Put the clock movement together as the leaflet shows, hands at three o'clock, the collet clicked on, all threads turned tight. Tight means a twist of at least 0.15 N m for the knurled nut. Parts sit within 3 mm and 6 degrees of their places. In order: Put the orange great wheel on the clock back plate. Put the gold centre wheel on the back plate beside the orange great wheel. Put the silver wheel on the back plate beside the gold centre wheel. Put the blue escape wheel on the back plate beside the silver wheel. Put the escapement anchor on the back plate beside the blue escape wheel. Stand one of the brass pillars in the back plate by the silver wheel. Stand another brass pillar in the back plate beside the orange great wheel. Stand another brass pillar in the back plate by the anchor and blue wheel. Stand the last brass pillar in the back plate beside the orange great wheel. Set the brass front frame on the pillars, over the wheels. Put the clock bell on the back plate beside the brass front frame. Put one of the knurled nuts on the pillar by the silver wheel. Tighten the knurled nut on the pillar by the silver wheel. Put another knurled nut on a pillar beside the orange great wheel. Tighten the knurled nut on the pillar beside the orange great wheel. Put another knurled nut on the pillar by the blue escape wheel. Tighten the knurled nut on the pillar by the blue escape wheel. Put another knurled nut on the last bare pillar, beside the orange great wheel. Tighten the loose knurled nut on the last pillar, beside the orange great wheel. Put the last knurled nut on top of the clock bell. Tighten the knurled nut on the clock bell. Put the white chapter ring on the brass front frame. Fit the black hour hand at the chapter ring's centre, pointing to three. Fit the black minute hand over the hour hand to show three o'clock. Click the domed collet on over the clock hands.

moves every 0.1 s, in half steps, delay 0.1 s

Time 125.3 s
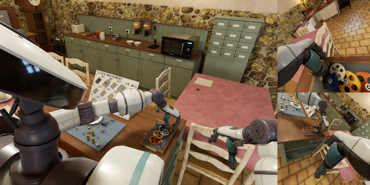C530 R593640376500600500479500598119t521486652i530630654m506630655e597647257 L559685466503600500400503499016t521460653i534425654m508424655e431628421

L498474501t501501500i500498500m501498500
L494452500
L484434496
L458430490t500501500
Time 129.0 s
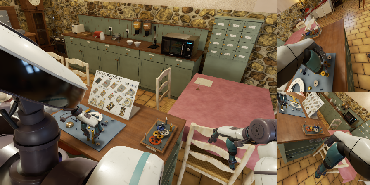C530 R593640376500600500479500598119t521486652i530630654m506630655e597647257 L432686440499600500400499498019t521462653i534422654m509422655e310614388

L500518500
L500518500
L500512500
hold
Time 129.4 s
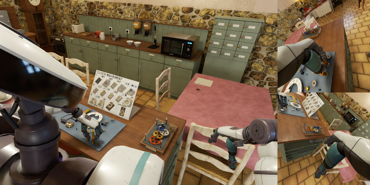C530 R593640376500600500479500598119t521486652i530630654m506630655e597647257 L432689440499600500400499498019t521462653i534422654m509422655e311616388

hold
Lt500499500i500501500m500502500
Lt500495500i500504500m500505500
Lm500505500
Lt500496500i500504500m500506500
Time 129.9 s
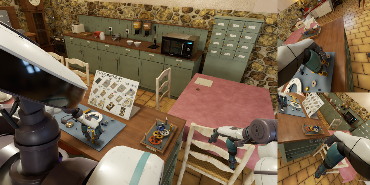C530 R593640376500600500479500598119t521486652i530630654m506630655e597647257 L432689440499600500400499498012t522458653i534425654m509426655e311616388

Lt500496500i500504500m500506500
Lt500496500i500504500m500506499
Lt500501500i500504500m500500499
Lt500498499i499500500m499502499
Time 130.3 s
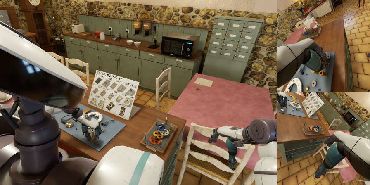C530 R593640376500600500479500598119t521486652i530630654m506630655e597647257 L432689440499600500400499498008t522457654i534429655m510429655e311616388

Lt500494498i499501499m499504498
hold
Lt500495499m500503499
L500494500
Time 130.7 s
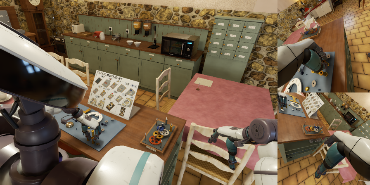C530 R593640376500600500479500598119t521486652i530630654m506630655e597647257 L432689440499600500400499498007t522456653i533428654m509430655e311616388

L500486500
L502464499
L506446500
L527432499
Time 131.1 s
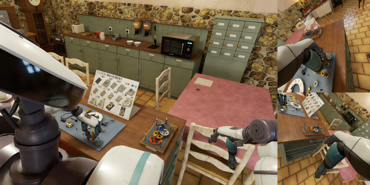C530 R593640376500600500479500598119t521486652i530630654m506630655e597647257 L433684440499600500400499498007t522456653i533428654m509430655e310615388

L550428493
L573428494
L587436492e553508552
L597454491498502499500e567514559
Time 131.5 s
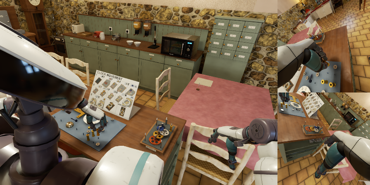C530 R593640376500600500479500598119t521486652i530630654m506630655e597647257 L447668438499600500400499498007t522456653i533428654m509430655e318615397

L603470490
L607488489
L607494489
L607500489t499495499
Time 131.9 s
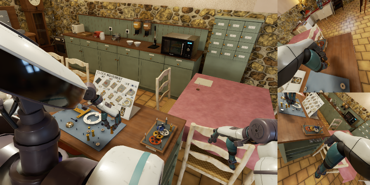C530 R593640376500600500479500598119t521486652i530630654m506630655e597646257 L469664436499600498400499499007t522456653i533428654m509430655e336621409

L607500489501500498500t499494498i500502499e590522545
L609500488
L609500488m500504499
L607498489499500498500
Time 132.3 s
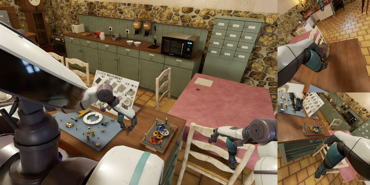C530 R593640376500600500479500598119t521486652i530630654m506630655e597646257 L492664434500600498400500499006t521456653i534429654m509430655e356625418

L607500489
L607500489e598510526
L607498489501500498500e599506522
L607498489e599504516
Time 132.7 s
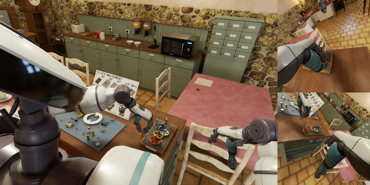C530 R593640376500600500479500598119t521486652i530630654m506630655e597647257 L515664431500600497400500499006t521456653i534429654m509430655e378628423

L605500489e598504512
L593502490e586504507
L577508493501500498500e569506503
L547512496
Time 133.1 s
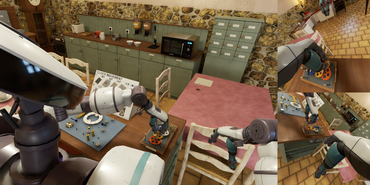C530 R593640376500600500479500598119t521486652i530630654m506630655e597647257 L535664429500600498400500499006t521456653i534429654m509430655e398628425

L518516497
L501512502
hold
hold
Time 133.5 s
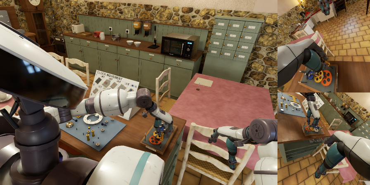C530 R593640376500600500479500598119t521486652i530630654m506630655e597647257 L538667429501600498400501499006t521456653i534429654m509430655e400630425

hold
hold
L499500498503500497500
L498498499507500496500
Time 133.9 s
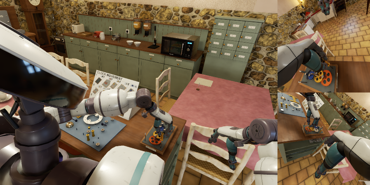C530 R593640376500600500479500598119t521486652i530630654m506630655e597647257 L538667429502600499400502499006t521456653i534429654m509430655e399630424

L498500499509500496500
L500502500510500497500
L499508498
L500510500
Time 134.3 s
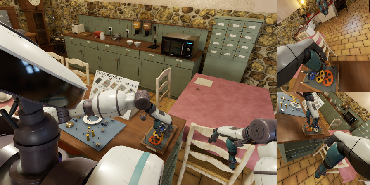C530 R593640376500600500479500598119t521486652i530630654m506630655e597647257 L538667429504600505400504499006t521456653i534429654m509430655e398631424

L499512502
L501510502
L500506500
hold
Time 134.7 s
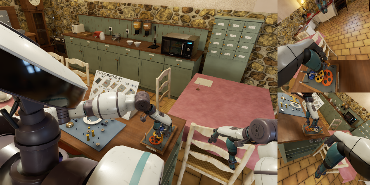C530 R593640376500600500479500598119t521486652i530630654m506630655e597647257 L538670429504600505400504499006t521456653i534429654m509430655e398632424

hold
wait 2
L499500498502500499500
L499502498
L499510498502500499500t500495499m499505498
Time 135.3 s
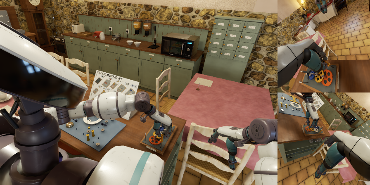C530 R593640376500600500479500598119t521486652i530630654m506630655e597647257 L538670429504600506400504499006t521456653i534429654m509430655e397632424

L500516500
L500520500
L500522500
L500524500
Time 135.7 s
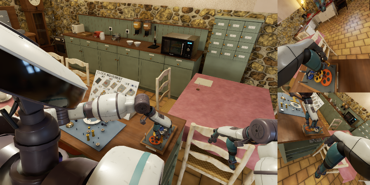C530 R593640376500600500479500598119t521486652i530630654m506630655e597647257 L538673429504600506400504499006t521456653i534429654m509431655e397634423

L500524500
L500522500
L500524500
L500524500
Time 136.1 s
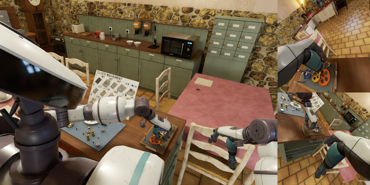C530 R593640376500600500479500598119t521486652i530630654m506630655e597647257 L538678429504600506400504499006t521456653i534429654m509431655e397636421

L500524500
L500520500
L500518500
L500514500
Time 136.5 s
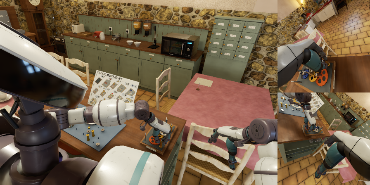C530 R593640376500600500479500598119t521486652i530630654m506630655e597647257 L538683429504600506400504499006t521456653i534429654m509431655e397638420

L500510500
L500506500
hold
hold
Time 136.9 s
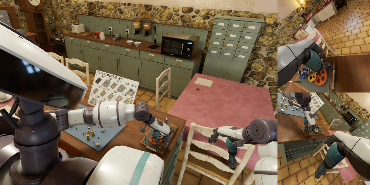C530 R593640376500600500479500598119t521486652i530630654m506630655e597647257 L538685429504600506400504499006t521456653i534429654m509431655e397639420

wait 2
Lt500497499i500501500m500502499
Lt501500500i500501500m500500501
Lt500501500i500499500m500499500
Lt500501500
Lt500501500i500498500m500499499
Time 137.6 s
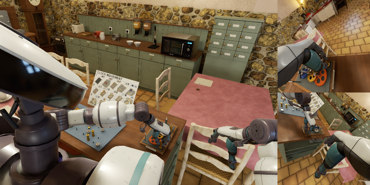C530 R593640376500600500479500598119t521486652i530630654m506630655e597647257 L538685429504600506400504499008t522457653i534428654m509430656e397639420

Lt500501500i500498500m500498500
Lt500504500i500496500m500495500
Lm500496500
Lt500502500i500499500m500498500
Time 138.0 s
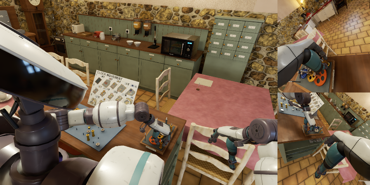C530 R593640376500600500479500598119t521486652i530630654m506630655e597647257 L538685429504600506400504499014t521460653i534425654m509426655e397639420

Lm500497500
L500492500
L500480500i500499501
L496462501t500501500i500498501
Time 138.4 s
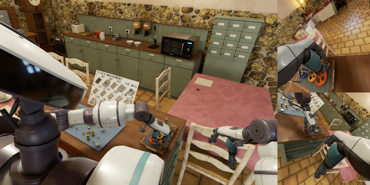C530 R593640376500600500479500598119t521486652i530630654m506630655e597647257 L538683429504600506400504499017t521461653i534424654m509423655e397638420

L488442503e489468515
L467440509500504500500e469464516
L438458514498506501500e443470511
L410482521499508502500
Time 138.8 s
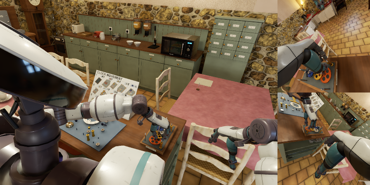C530 R593641376500600500479500598119t521486652i530630654m506630655e596647257 L531673430504600506400504502019t521462653i534423655m509423655e390632423

L397492527499510502500
L394498528497510503500
L393502526497510503500
L395502525497510503500
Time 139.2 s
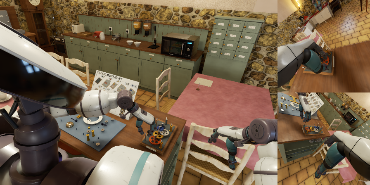C530 R593640376500600500479500598119t521486652i530630654m506630655e596647257 L509671436504600505400503509019t521462653i534423655m509423655e370629421

L394504528497508503500
L394502528497510503500e413476477
L393502526497510503500e417474476
L393502526497510503500e423476473
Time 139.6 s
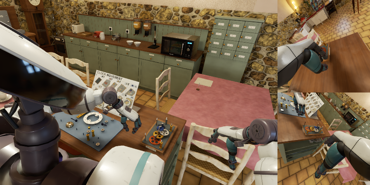C530 R593640376500600500479500598119t521486652i530630654m506630655e596647257 L486671442503600504401502516019t521462653i534423655m509423655e352625416

L393504526497510503500
L392500528497510503500
L392502528497508503500
L394504528497508503500
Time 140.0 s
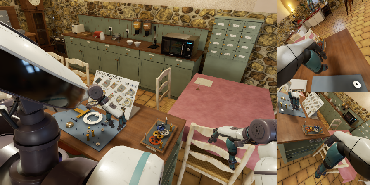C530 R593640376500600500479500598119t521486652i530630654m506630655e596647257 L463671447502600503403502522019t521462653i534423655m509423655e336621409

L393504526497510503500e443474469
L393512526497510503500
L395528527497510503500
L407546524499508502500
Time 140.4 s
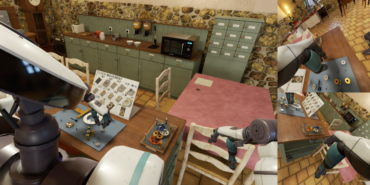C530 R593640376500600500479500598119t521486652i530630654m506630655e596647257 L441674453501600501404501529019t521462653i534423655m509423655e324617401

L422558518499508502500
L445552512
L473536507499502502500
L491518504
